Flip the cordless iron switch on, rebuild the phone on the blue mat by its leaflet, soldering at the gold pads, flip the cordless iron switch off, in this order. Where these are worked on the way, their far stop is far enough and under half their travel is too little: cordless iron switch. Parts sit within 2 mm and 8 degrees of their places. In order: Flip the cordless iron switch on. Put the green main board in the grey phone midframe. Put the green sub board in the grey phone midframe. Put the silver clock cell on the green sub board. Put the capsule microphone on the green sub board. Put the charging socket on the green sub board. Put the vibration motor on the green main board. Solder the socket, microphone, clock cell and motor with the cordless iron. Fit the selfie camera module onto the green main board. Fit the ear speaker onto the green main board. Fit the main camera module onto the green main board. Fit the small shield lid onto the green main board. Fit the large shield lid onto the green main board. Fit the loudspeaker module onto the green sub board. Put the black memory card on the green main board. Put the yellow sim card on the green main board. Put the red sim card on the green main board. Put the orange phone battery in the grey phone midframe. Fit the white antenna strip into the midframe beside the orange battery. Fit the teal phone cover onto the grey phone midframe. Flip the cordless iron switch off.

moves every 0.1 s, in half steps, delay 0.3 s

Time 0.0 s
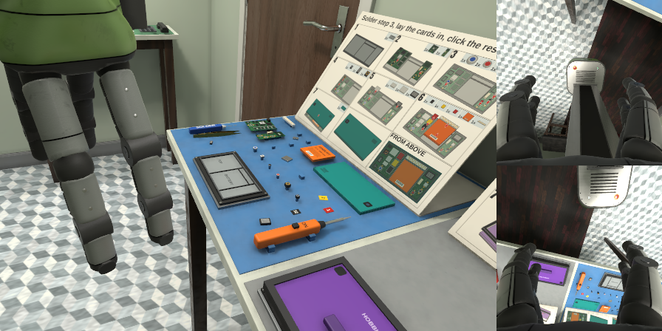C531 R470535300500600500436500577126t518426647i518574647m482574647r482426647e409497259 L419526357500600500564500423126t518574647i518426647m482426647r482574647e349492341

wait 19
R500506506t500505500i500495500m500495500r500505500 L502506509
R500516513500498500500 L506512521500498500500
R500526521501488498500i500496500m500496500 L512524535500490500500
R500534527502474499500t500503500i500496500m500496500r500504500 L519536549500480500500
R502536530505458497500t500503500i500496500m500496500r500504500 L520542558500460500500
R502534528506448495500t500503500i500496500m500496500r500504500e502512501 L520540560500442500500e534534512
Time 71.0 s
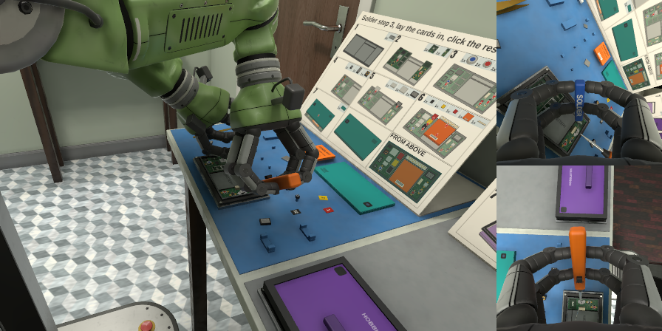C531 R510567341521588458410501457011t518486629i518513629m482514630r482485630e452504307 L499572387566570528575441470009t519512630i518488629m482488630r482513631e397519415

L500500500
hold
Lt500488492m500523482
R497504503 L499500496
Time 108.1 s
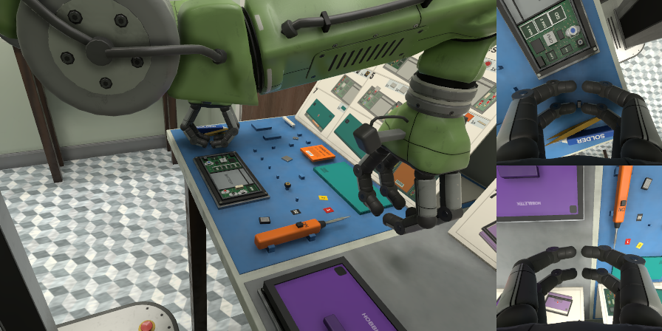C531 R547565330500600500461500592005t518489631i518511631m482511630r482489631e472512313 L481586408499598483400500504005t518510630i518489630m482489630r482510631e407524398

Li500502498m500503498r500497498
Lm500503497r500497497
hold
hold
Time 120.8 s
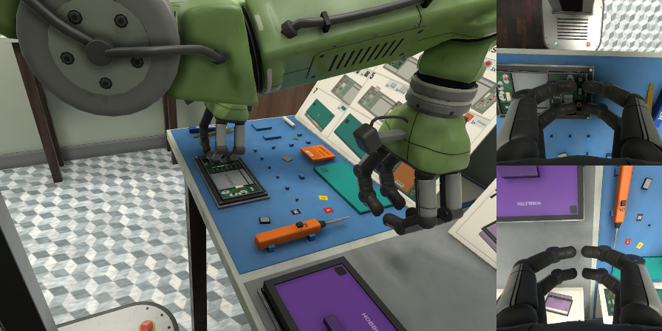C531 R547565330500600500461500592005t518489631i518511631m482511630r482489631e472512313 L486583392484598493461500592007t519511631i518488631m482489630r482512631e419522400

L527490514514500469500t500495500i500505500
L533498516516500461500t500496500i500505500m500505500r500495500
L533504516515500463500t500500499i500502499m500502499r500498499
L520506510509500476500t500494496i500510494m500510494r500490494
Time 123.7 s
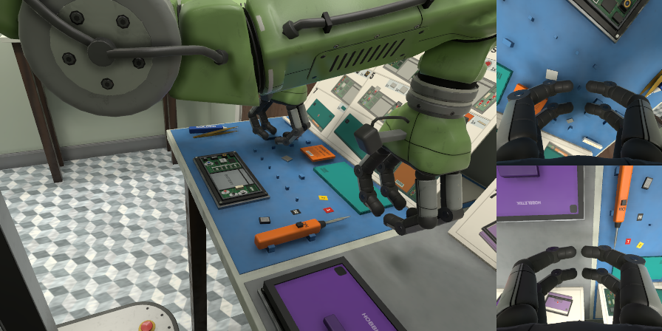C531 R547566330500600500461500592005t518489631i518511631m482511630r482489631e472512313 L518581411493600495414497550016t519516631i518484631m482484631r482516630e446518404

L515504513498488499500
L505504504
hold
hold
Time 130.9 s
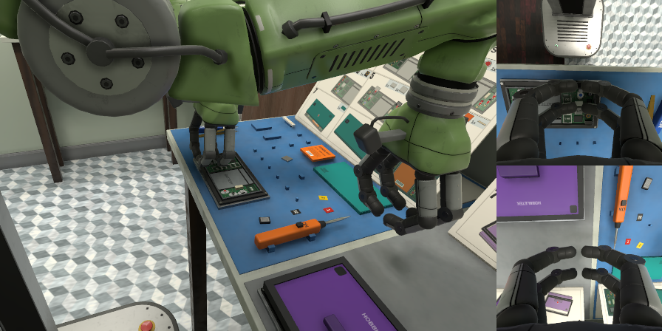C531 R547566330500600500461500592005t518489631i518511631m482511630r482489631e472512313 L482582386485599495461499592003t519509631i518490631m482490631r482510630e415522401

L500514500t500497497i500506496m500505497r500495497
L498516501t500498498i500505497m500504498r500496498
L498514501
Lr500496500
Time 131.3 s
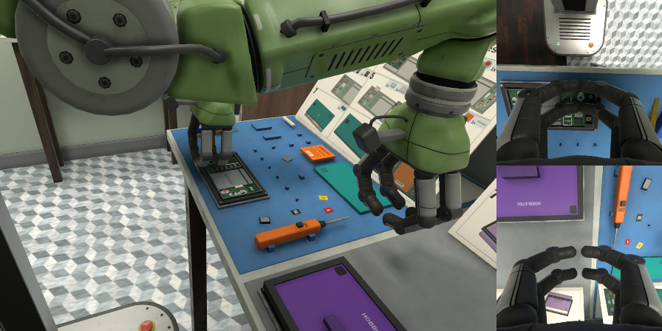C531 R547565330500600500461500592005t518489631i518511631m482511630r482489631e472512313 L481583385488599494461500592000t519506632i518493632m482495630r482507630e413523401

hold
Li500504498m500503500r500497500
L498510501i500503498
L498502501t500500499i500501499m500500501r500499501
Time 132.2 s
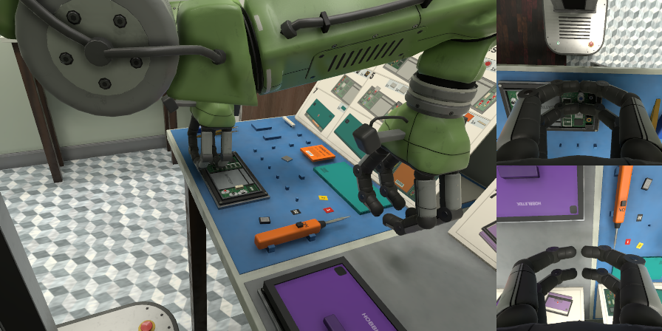C531 R547566330500600500461500592005t518489631i518511631m482511630r482489631e472512313 L481584385488599495461500592000t519507631i518493631m482494630r482508630e413523401

L579494524501478504500t500507500
L598496527503474505500t500503500i500496500m500496500r500504500
L606498530503472503500
L602498528503470503500
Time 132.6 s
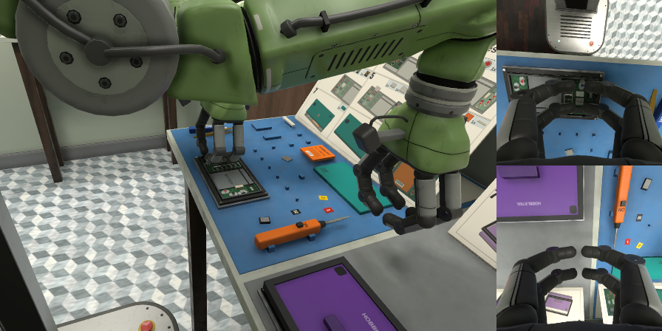C531 R547565330500600500461500592005t518489631i518511631m482511630r482489631e472512313 L487581387487599494456499590015t519516631i518485631m482485631r482515630e419522400

L586496526501474502500
L567498520502480501500
L540504512500488500500
L519508506501494498500
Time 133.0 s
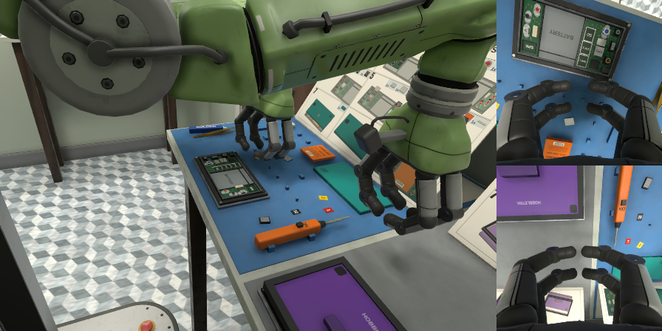C531 R547566330500600500461500592005t518489631i518511631m482511630r482489631e472512313 L509581393484598493439496579022t519519631i518481631m482481631r482519630e442519400

hold
hold
hold
hold
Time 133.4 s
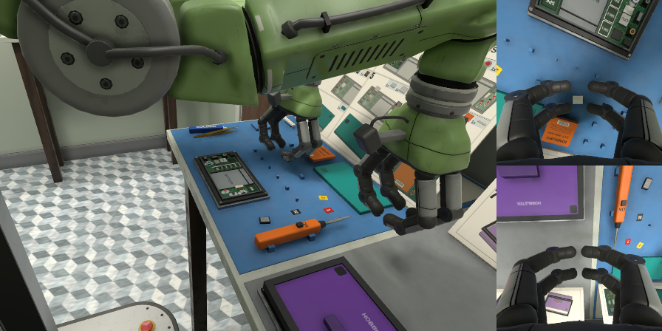C531 R547566330500600500461500592005t518489631i518511631m482511630r482489631e472512313 L519582396483598491431494573022t519519631i518481631m482481631r482519630e453515401

L499506502
L499512502
L498516501
L498516499
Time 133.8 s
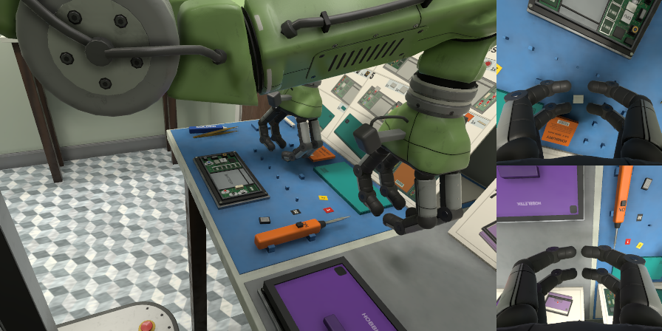C531 R547565330500600500461500592005t518489631i518511631m482511630r482489631e472512313 L519582396484598492431495572022t519519631i518481631m482481631r482519630e452516401

L498514499
L498510499
hold
hold
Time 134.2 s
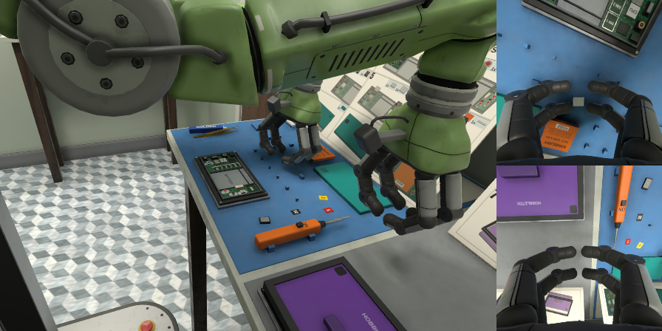C531 R547565330500600500461500592005t518489631i518511631m482511630r482489631e472512313 L520585396484598492431495572022t519519631i518481631m482481631r482519630e453516401

Lt500495500i500503500m500502501r500497500
Lt500493500i500505500m500504501r500495500
L498502501i500505500
Lt500496500i500505500m500505500r500495500
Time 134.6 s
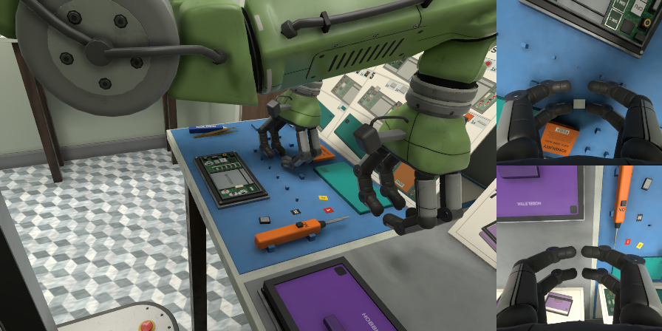C531 R547565330500600500461500592005t518489631i518511631m482511630r482489631e472512313 L520586396484598492431495572021t519518631i518481631m482482630r482519630e453516401

Li500505500m500505500r500495500
Lt500498500i500505500r500498500
Lt500497500i500505500m500499500r500500499
Lt500497500i500505500r500500499
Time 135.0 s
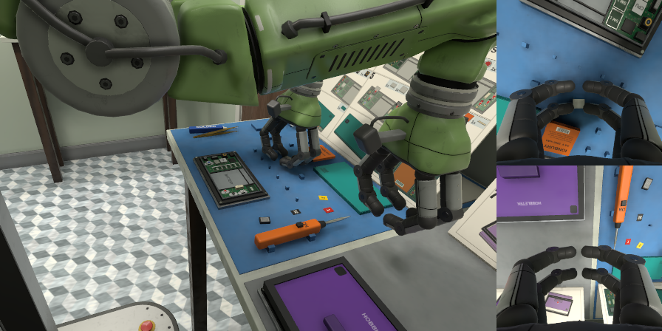C531 R547565330500600500461500592005t518489631i518511631m482511630r482489631e472512313 L520586396484598492431495573009t519511631i518487631m482485630r482514631e453516401

Lt500496500i500505500
Lt500496500
Lt500500499i500501499m500501500r500499500
Lt500500498i500503497m500503499r500497499
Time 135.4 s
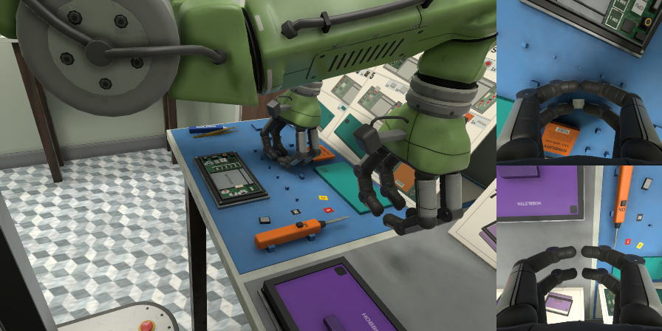C531 R547566330500600500461500592005t518489631i518511631m482511630r482489631e472512313 L520586396484598492431495573000t519508631i518493631m482485630r482514630e453516401

hold
Lt500498499i500504498m500504499r500496499
hold
Li500503499
hold
L498500501
L496494501
L492486500m500504499
L475476494500506500500
L447476488500514500500
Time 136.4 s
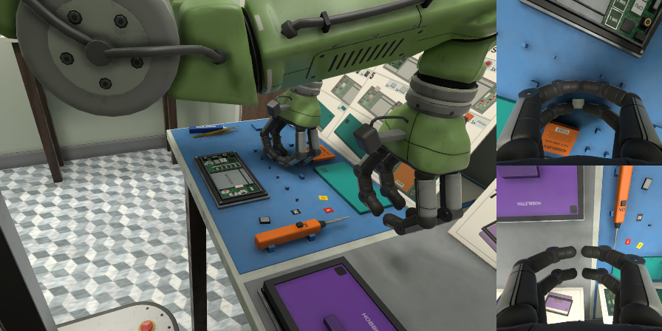C531 R547565330500600500461500592005t518489631i518511631m482511630r482489631e472512313 L520586396484598492431495572000t519507630i518495630m482484630r482513630e453516401

L414482481500528500500
L393490474499536502500
L397496475499538502500
L414500481499534502500
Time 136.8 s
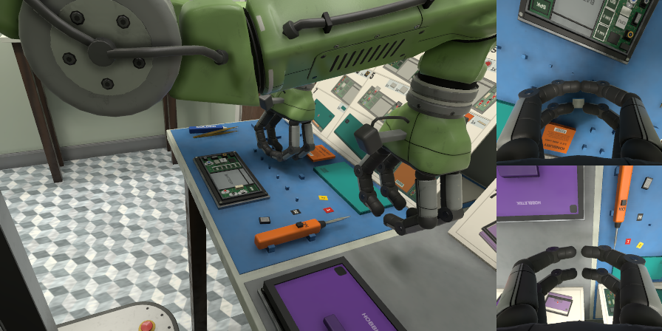C531 R547566330500600500461500592005t518489631i518511631m482511630r482489631e472512313 L515583395484598493435495576000t519507630i518495630m482485630r482513631e447518400

L441502487499524502500
L465504492501512502500
L485502495
L492500498499502502500
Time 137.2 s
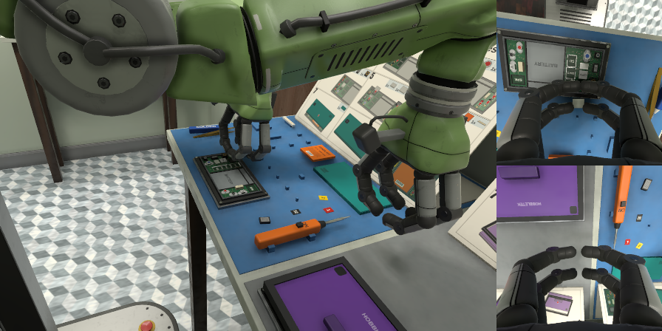C531 R547565330500600500461500592005t518489631i518511631m482511630r482489631e472512313 L494581390483599497456495590000t519507630i518495630m482485630r482513631e428521399

Lt500499499
Li500502499
L498500501
hold
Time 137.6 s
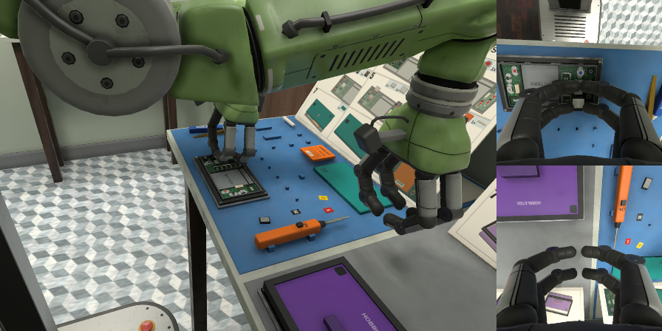C531 R547565330500600500461500592005t518489631i518511631m482511630r482489631e472512313 L490582389482598498461494592000t519507630i518495630m482485630r482513631e425522399

hold
L498502499
L498504499
L498506499
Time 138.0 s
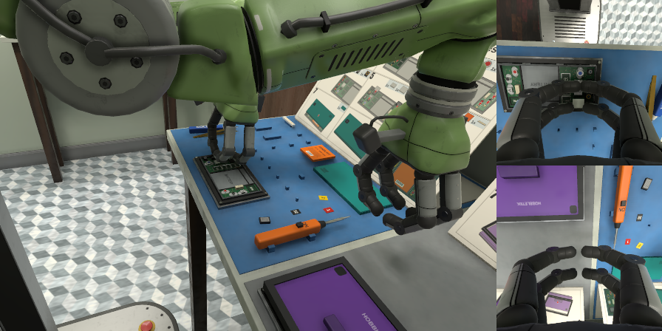C531 R547565330500600500461500592005t518489631i518511631m482511630r482489631e472512313 L490582389482598498461495592000t519508630i518495630m482485630r482513631e425522399

hold
L498502501
L498502501t500500499i500501499m500503499r500497498
Lt500503500i500496500m500502499r500499499
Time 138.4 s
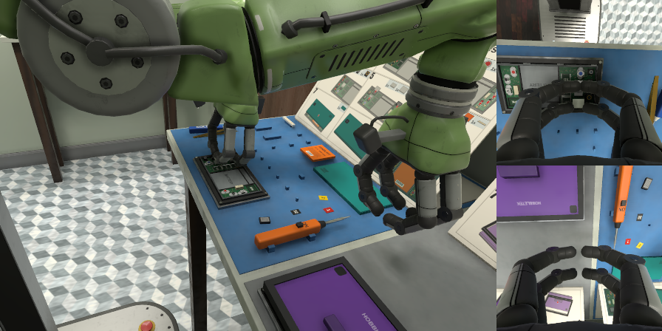C531 R547565330500600500461500592005t518489631i518511631m482511630r482489631e472512313 L490583389482598498461495592000t519508630i518495630m482485630r482513631e425522399

Lt500507500i500491500m500500499r500502500
Lt500507501i500490501m500499500r500503501
hold
Lr500504501
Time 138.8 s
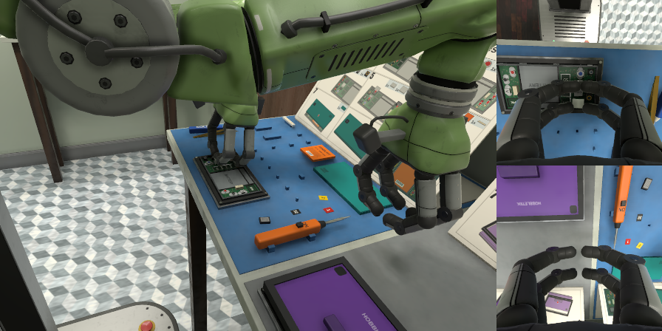C531 R547565330500600500461500592005t518489631i518511631m482511630r482489631e472512313 L490583389482598498461495592001t519510630i518493630m482485631r482513630e425522399

Lt500501500
Lr500504501
hold
hold
L498496499r500503502
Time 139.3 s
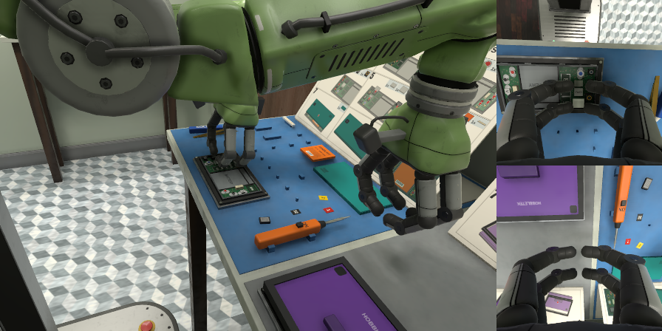C531 R547565330500600500461500592005t518489631i518511631m482511630r482489631e472512313 L490583389482598498461495592016t519516631i518484631m482484631r482515630e425522399

L501492502501500496500t500497500i500503500m500503500r500499502
L515490507503502482500t500495500i500506500m500505500r500496501
L528490512508502467500t500495500m500505500r500494499
L533496514510500459500t500496500i500506500m500505500r500494499
L533504514510500459500t500497500i500506499m500505500r500494499
L521506508506500473500t500497500i500506500m500505500r500495500
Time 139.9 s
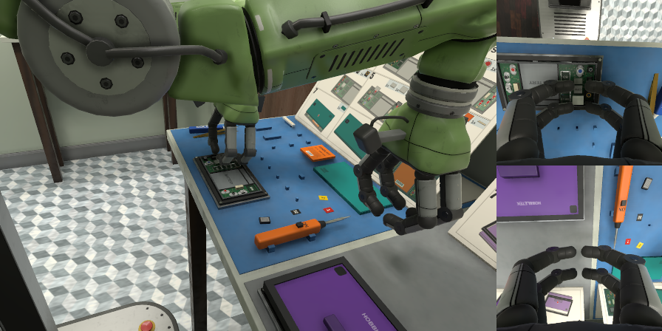C531 R547566330500600500461500592005t518489631i518511631m482511630r482489631e472512313 L492582390487599499462496592011t519513631i518486631m482486631r482516632e423522400

L508506502502500488500t500496500m500505500r500495500
L502510501t500496500m500504500r500495500
L500512500t500499499i500503498m500502499r500497499
L498514501t500496497i500509495m500508495r500492495
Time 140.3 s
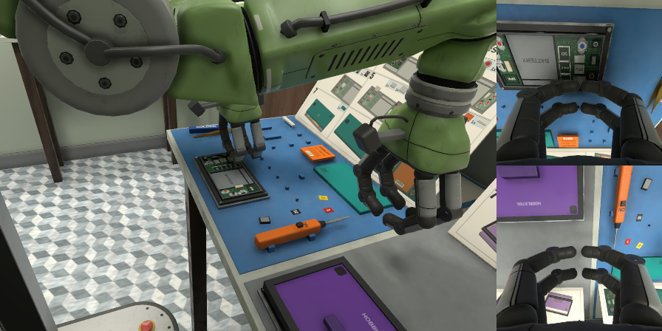C531 R547565330500600500461500592005t518489631i518511631m482511630r482489631e472512313 L499582393511599505461499592000t519509631i518494631m482492631r482509631e415524400

L496518501t500490493i500517489m500517488r500484488
L496516501t500485489i500524482m500523481r500477481
Lt500485490m500523482
Lr500477482
